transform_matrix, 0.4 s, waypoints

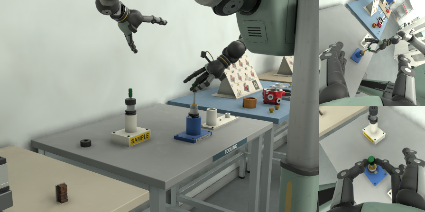R 458 64 1076, 19 73 -66, 97 -24 2, 11, tips 0 -16 144, 23 78 145, 0 13 146, -23 78 145. L 440 302 1302, 35 -82 -46, -56 -57 60, 126, tips 0 76 145, 23 -74 147, 0 -74 147, -23 -74 147. Base. Camera -870 998 1369, 85 -48 -22, -50 -87 0
right matrix: 0.147 0.970 0.193 0.458 0.644 -0.242 0.726 0.064 0.751 0.017 -0.660 1.076; gripper: 0.011; thumb: 0.000 -0.016 0.144; index: 0.023 0.078 0.145; middle: 0.000 0.013 0.146; ring: -0.023 0.078 0.145
left matrix: 0.753 -0.558 0.348 0.440 -0.046 -0.573 -0.818 0.302 0.656 0.600 -0.458 1.302; gripper: 0.126; thumb: 0.000 0.076 0.145; index: 0.023 -0.074 0.147; middle: 0.000 -0.074 0.147; ring: -0.023 -0.074 0.147
base: 0.000 0.000 0.000

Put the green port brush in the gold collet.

right matrix: 0.147 0.970 0.193 0.458 0.643 -0.242 0.726 0.065 0.751 0.017 -0.660 1.069; gripper: 0.000; thumb: 0.000 -0.011 0.142; index: 0.023 0.077 0.145; middle: 0.000 0.006 0.143
left matrix: 0.753 -0.558 0.348 0.440 -0.046 -0.573 -0.818 0.303 0.656 0.600 -0.457 1.301
